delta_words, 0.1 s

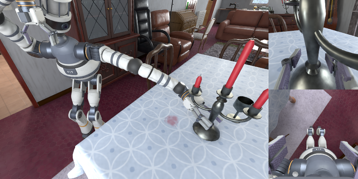R -436 188 630, 0 100 0, -99 0 12, 120. L 345 444 381, 41 14 -90, -91 0 -41, 60. Camera 1278, 0 58 81, 100 0 0

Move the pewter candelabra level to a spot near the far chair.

R right 0 L right 0 tipaway 0 close 40
